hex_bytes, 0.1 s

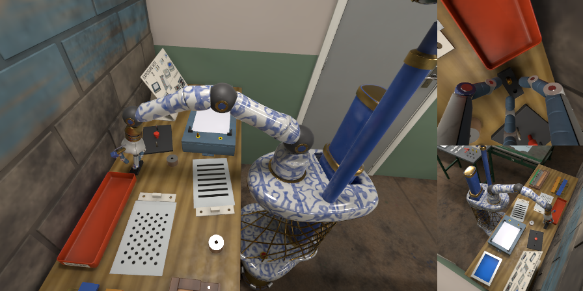R -346 706 634, -23 97 0, -46 -11 88, 35, tips 0 -25 146, 22 13 146, -23 13 146. Base. Camera 1612, 2 68 73, 100 -3 0

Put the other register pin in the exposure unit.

7F77F9868800800800CC880080D8057EF7F78008107F7800800800800
